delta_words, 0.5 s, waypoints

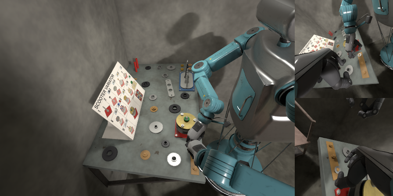R 152 716 395, 0 100 0, -84 0 -54, 22, tips 17 21 107, 17 72 108, 6 43 74. L 117 594 257, 0 100 0, 27 0 -96, 14, tips 17 -27 106, 17 -68 108, 6 -44 74. Base. Camera 757, -8 69 72, 99 12 0

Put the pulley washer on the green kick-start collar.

R left 1 down 31 open 1t500499500i500500500m500500499 L right 0 open 1t499500500i500500500m500500500 B500500500
